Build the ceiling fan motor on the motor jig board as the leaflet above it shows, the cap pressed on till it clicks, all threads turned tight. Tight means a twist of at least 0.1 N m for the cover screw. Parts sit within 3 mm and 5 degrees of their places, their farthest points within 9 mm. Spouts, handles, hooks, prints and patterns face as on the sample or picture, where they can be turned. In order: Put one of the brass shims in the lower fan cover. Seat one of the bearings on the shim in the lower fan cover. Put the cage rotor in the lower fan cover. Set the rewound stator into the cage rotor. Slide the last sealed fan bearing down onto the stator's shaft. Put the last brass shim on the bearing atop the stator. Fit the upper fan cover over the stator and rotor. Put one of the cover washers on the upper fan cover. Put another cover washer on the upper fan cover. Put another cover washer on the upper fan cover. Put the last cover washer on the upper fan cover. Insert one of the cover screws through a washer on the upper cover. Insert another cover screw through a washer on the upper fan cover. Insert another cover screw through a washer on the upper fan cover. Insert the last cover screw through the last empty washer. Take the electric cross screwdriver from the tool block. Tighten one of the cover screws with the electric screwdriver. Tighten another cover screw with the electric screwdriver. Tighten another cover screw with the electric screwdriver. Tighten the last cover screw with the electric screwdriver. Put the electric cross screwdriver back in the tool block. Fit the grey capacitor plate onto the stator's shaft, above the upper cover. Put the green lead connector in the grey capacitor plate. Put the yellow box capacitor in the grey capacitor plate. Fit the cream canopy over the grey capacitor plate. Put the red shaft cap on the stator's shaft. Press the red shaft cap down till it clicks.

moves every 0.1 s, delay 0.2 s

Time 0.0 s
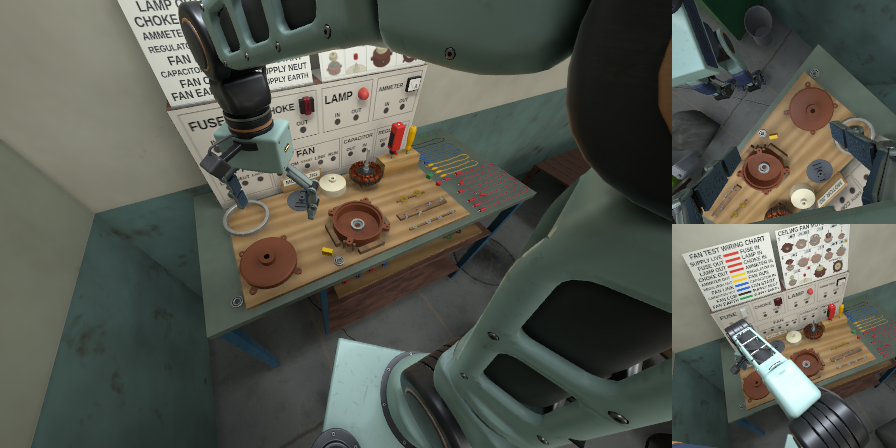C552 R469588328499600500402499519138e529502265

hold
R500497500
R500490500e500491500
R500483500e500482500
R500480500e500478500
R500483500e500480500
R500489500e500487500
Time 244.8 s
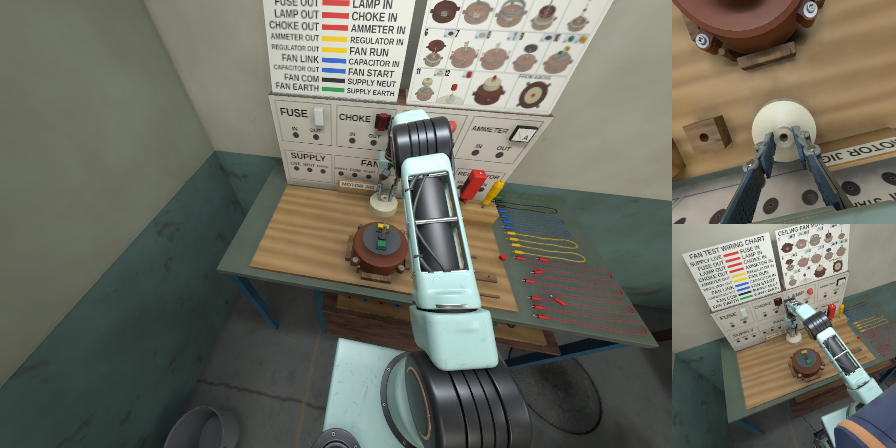C552 R550660415500600500402500518031e537556335

R494460472
R493459466e489457471
R493459463
R492461462
R493462461
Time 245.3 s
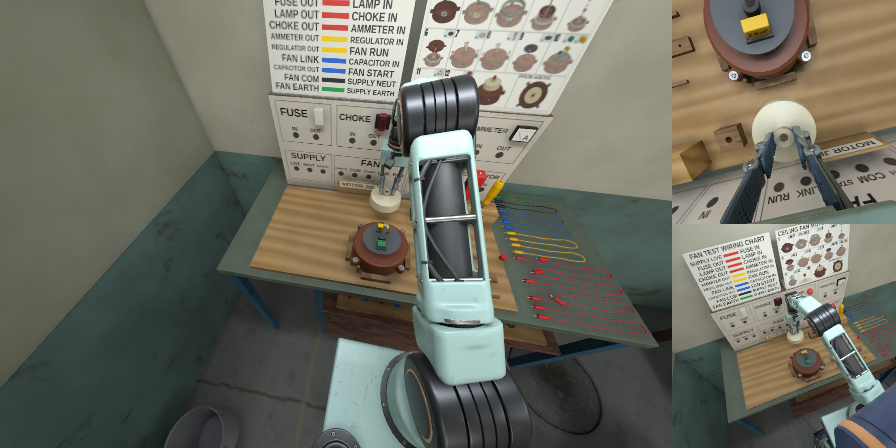C552 R548641404500600501402500518031e533536323

R492464460
R492467461
R493472463
R495485473
R497495483
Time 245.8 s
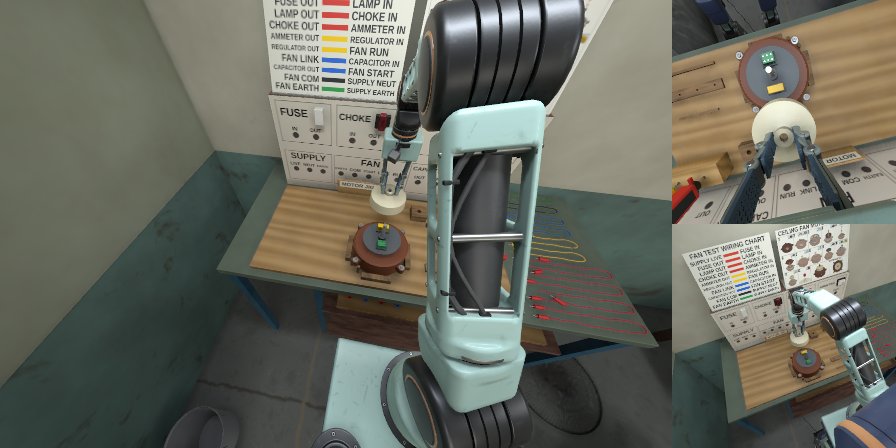C552 R544621382500600501402500518031e531516302

R498500493
R499500497
hold
hold
hold
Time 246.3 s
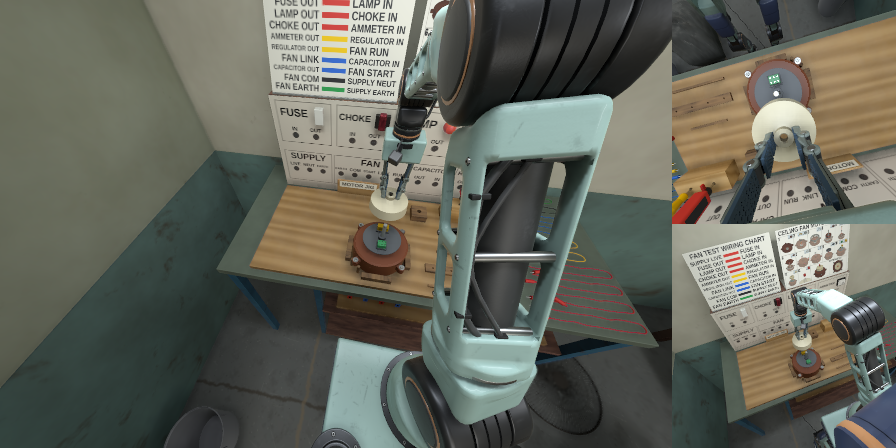C552 R542617374500600500402500518031e531511294

hold
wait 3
R498500492
R496501482
R494500473
R493501468
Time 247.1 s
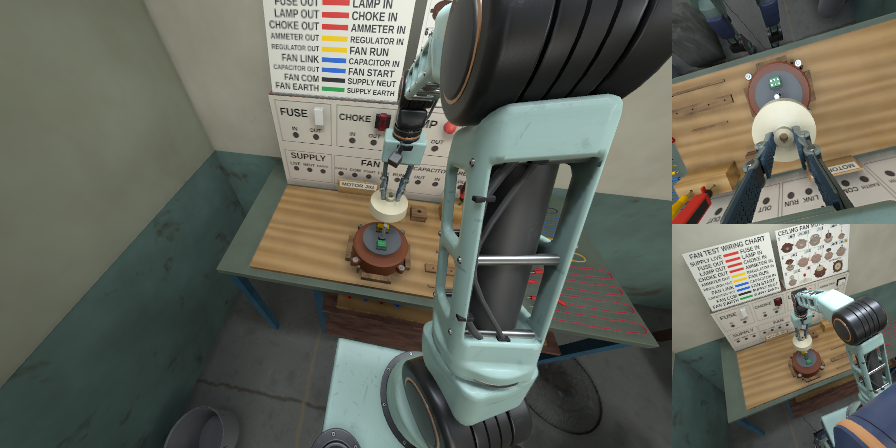C552 R541617370500600500402500518031e531509291

R494507471
R495514477
R497520489
R499522497
R500518500
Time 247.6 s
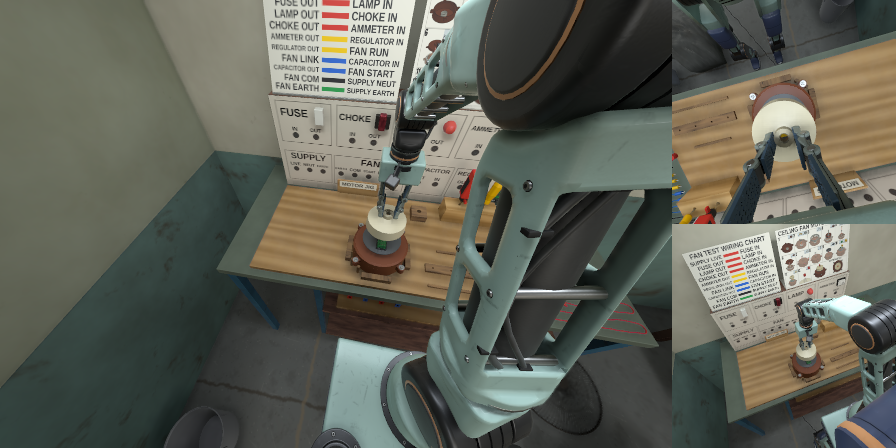C552 R538621357500600500402500518031e532506282

R500511500
R500507500
R500506500
R500505500
R500505500
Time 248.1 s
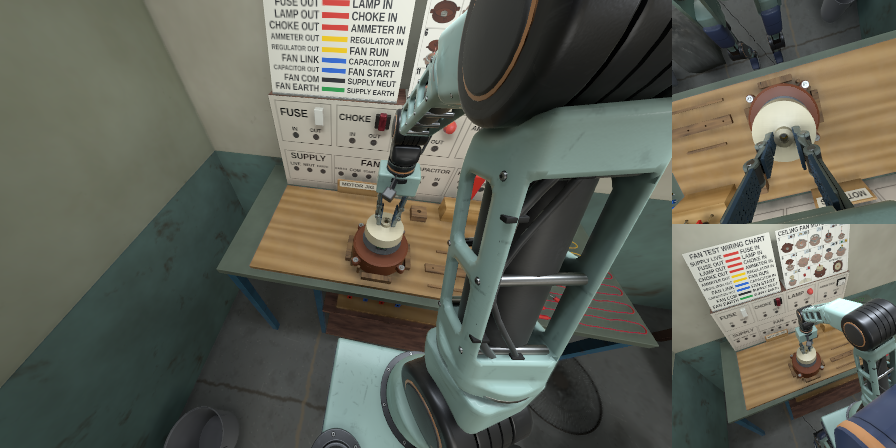C552 R538629357500600500402500518031e531507286

hold
hold
hold
R500505500
R500509500
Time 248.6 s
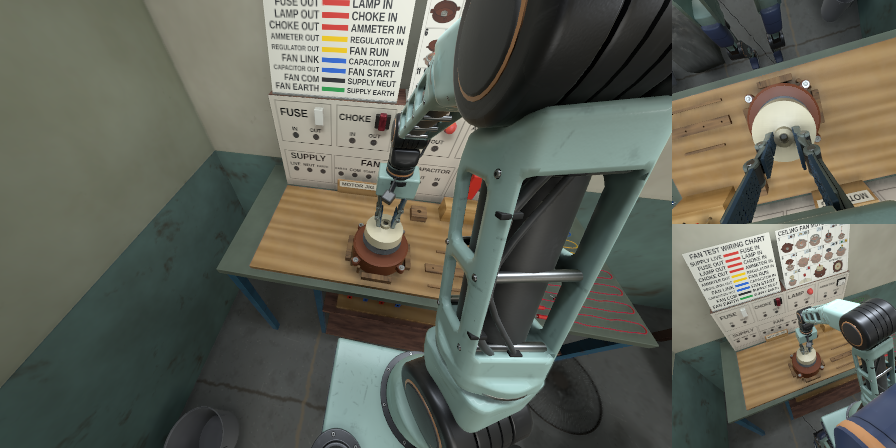C552 R538631357500600500402500518031e531508287

R500511500
R500510500
R500509500
R500507500
R500504500
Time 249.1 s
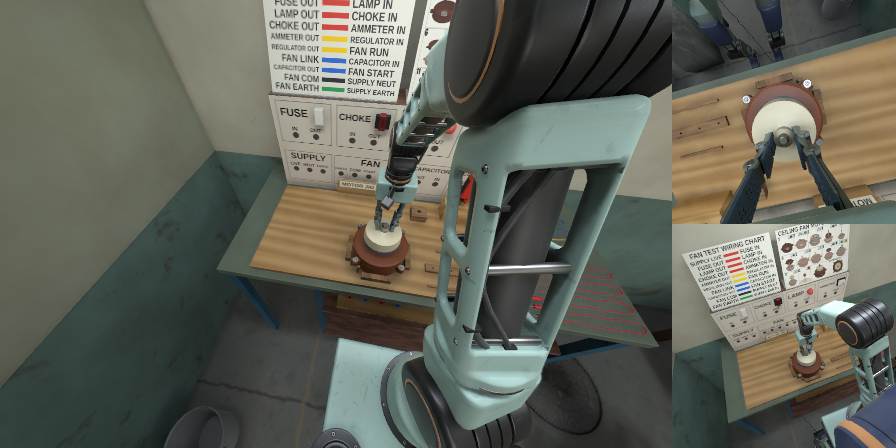C552 R538635357500600500402500518031e530509290

hold
hold
R500501500500500500513
hold
hold
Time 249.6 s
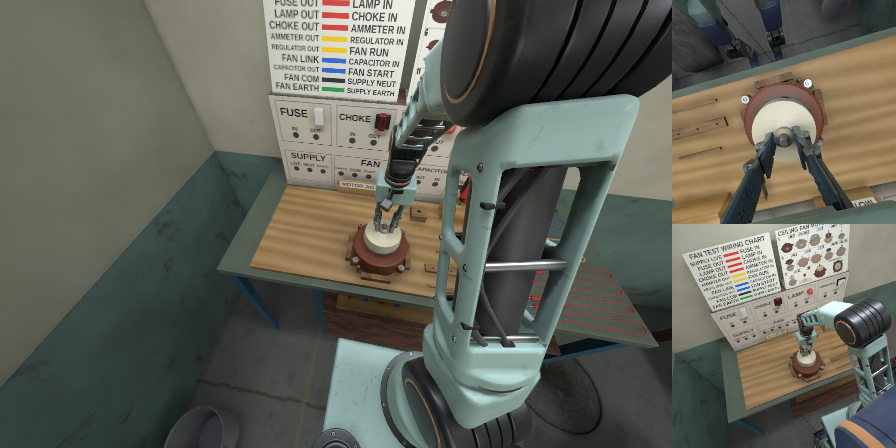C552 R538637357500600500402500518031e530509291

hold
hold
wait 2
R500492500
R501484500
R504478500
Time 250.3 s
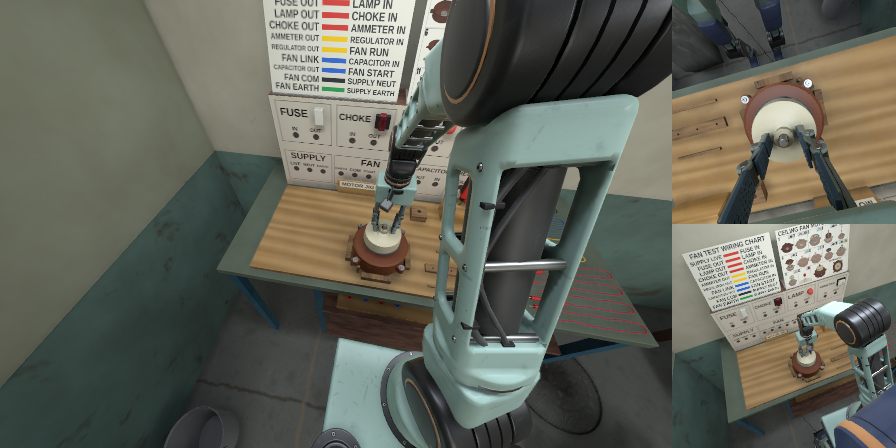C552 R538636357500600500402500518044e530509290

R510477499
R525484499
R541493498500500500486
R550502498
R551507498e510504512
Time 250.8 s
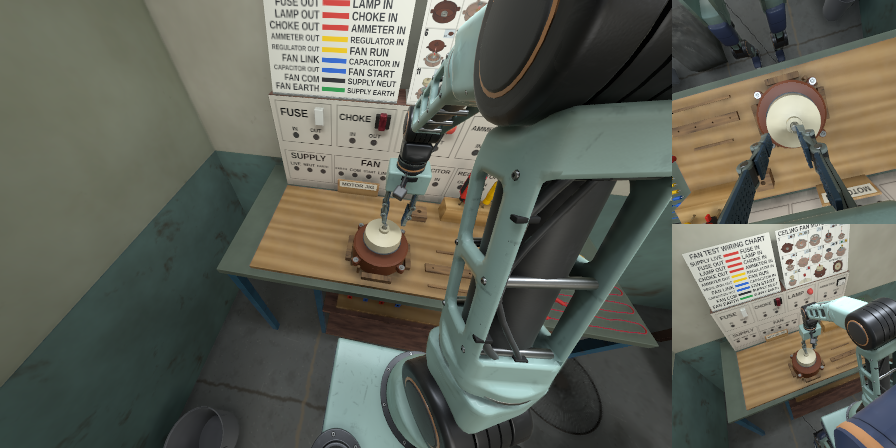C552 R546627357500600500402500518044e533507285

R551510497
R551512497500500500500
R551513498
R551514498
R549514498
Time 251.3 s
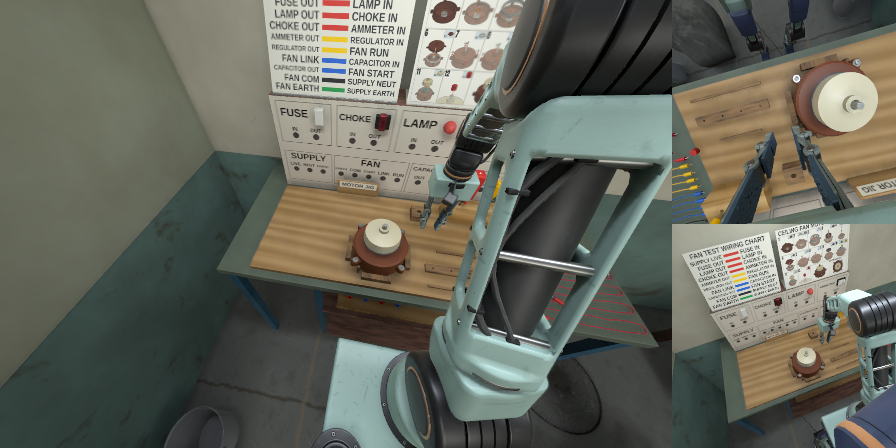C552 R574631355499600500402499518030e540509291

R550515498
R550516498
R550517498
R549517498
R549517498
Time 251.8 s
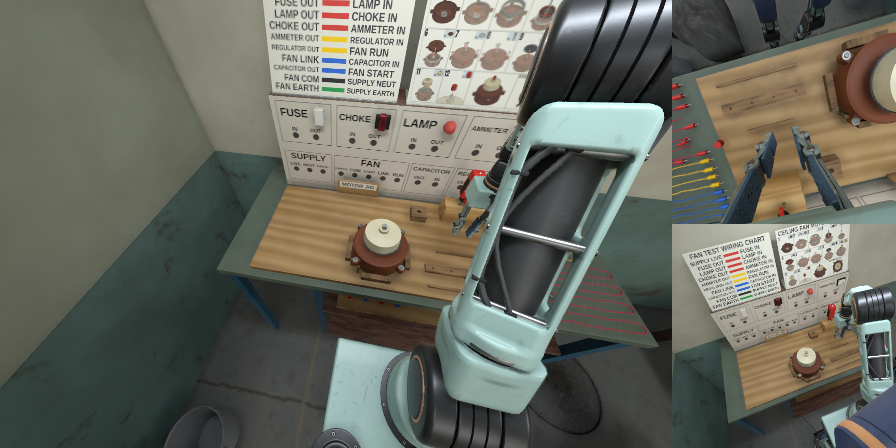C552 R605641354499600500402499518030e556518303

R548518498
R548520497
R549521498
R547522498e529529511
R543523498
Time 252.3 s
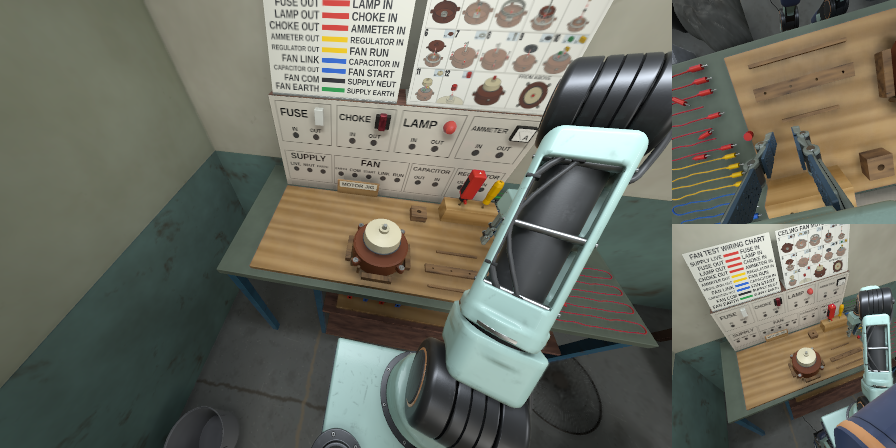C552 R629650353499600500402499518030e570528309

R537522499
R526517499
R513513499
R505507500
R502503501
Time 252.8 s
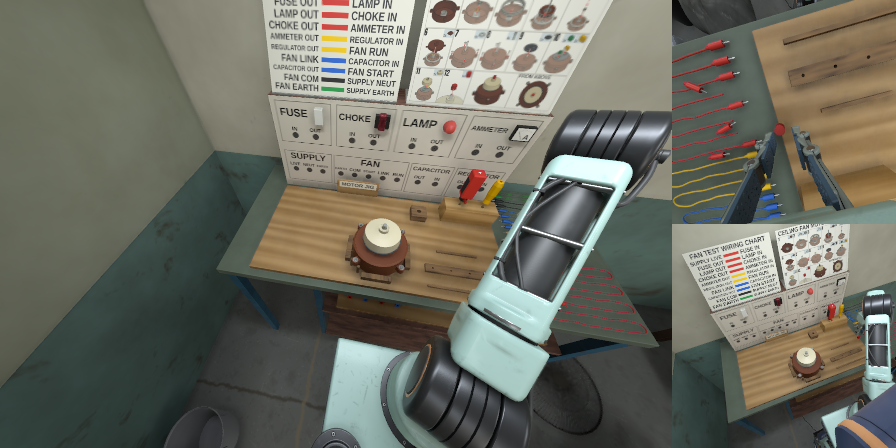C552 R648662352499600500402499518030e586544313

hold
hold
hold
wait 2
R501506499
R501511498
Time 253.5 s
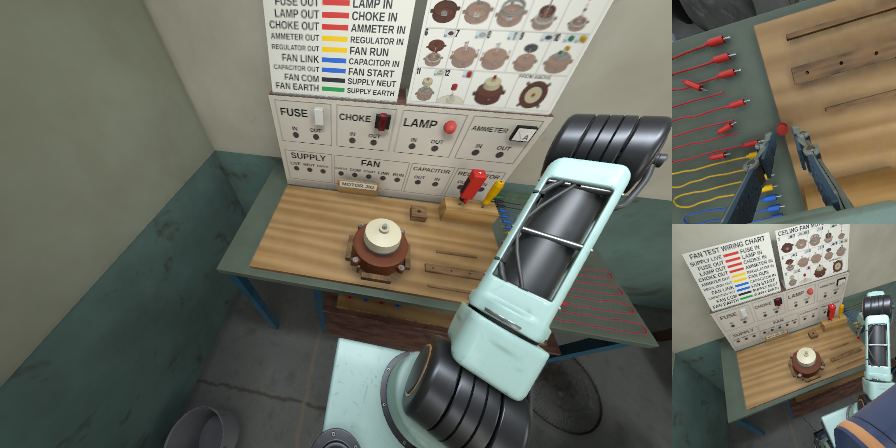C552 R649662352500600500402500518030e586544313

R501514498
R501514499500501500500
R501512500
R500509500
R500506500
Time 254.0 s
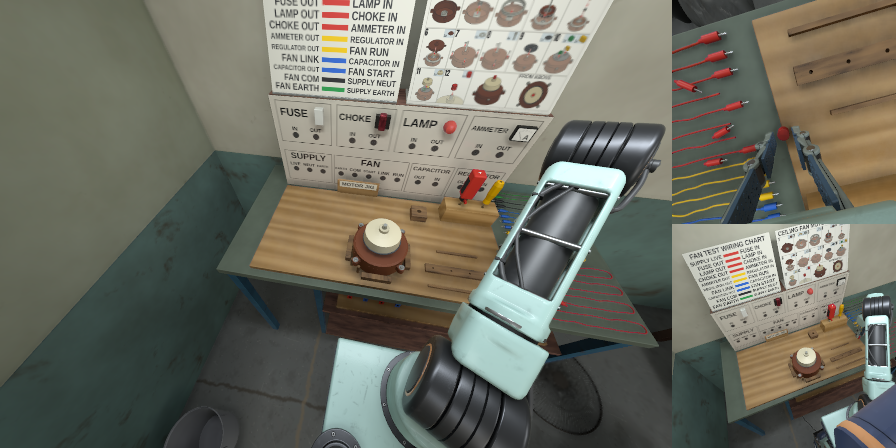C552 R649668351500600500402500518030e588547314

R500502500
hold
R500499500500500500470
hold
R500500500
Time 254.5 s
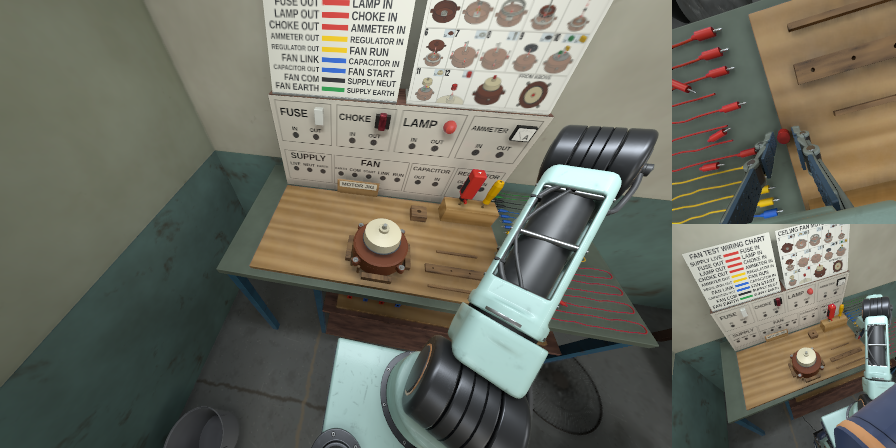C552 R649670351500600500402500519030e588548314

hold
hold
hold
hold
hold
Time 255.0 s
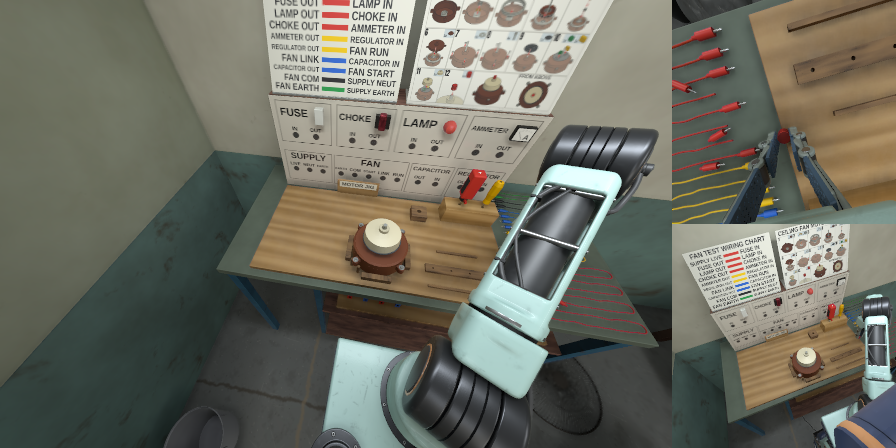C552 R649670351500600500402500519020e588548314

R500493500
R497485500
R485478501
R471476502
R460475503
R454476503
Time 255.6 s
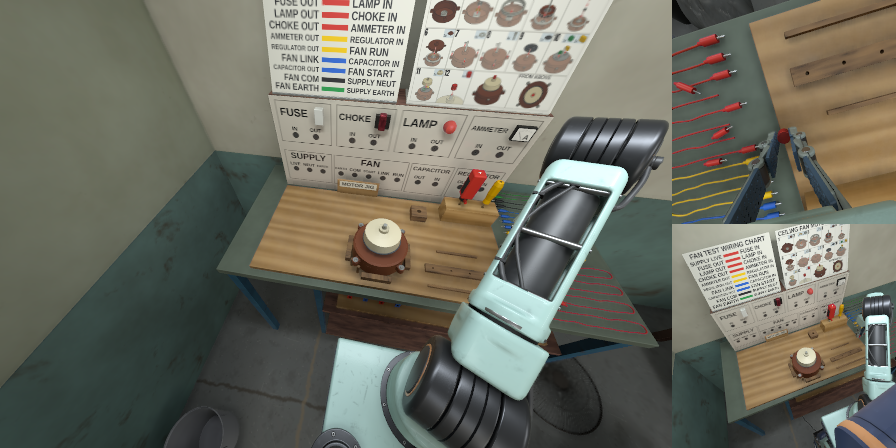C552 R645663352500600501402500519020e582540313

R452477503
R451478504
R451480504e466477493
R451480504
R451480504
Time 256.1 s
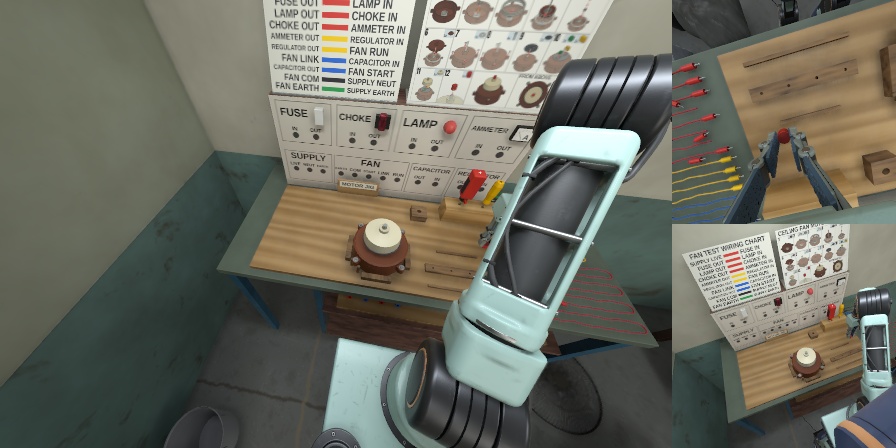C552 R622652353501600501402500519020e568527309

R450480504
R451482503
R450482504
R449482504
R450482503
